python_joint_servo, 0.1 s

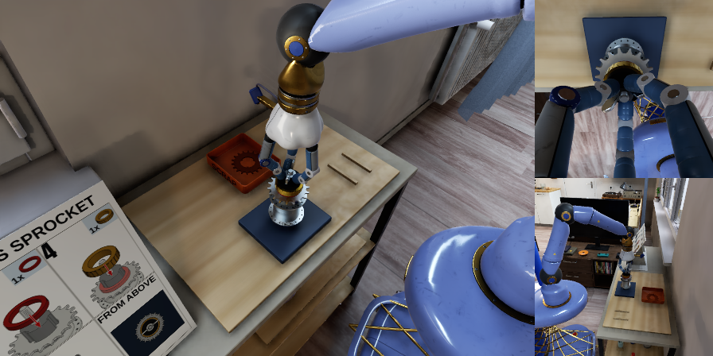R joints -17 16 -7 102 3 62 144, 487 83 168, 1 1 -100, -72 -70 -1, 13, tips 0 -13 146, 13 1 147, -13 10 146. Torso joints 405. Camera 311 477 635, 32 -58 -75, -86 -51 2
arm.servo_j([-0.296, 0.284, -0.128, 1.773, 0.046, 1.078, 2.520])
arm.gripper.move(0.013)
arm.move_thumb(0.000, -0.013, 0.146)
arm.move_index(0.013, 0.001, 0.147)
arm.move_middle(-0.013, 0.010, 0.146)
torso.move(0.405)

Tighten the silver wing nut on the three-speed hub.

arm.servo_j([-0.319, 0.281, -0.156, 1.779, 0.058, 1.073, 2.694])
arm.gripper.move(0.000)
arm.move_thumb(0.000, -0.006, 0.142)
arm.move_index(-0.007, 0.004, 0.139)
arm.move_middle(-0.001, -0.003, 0.138)
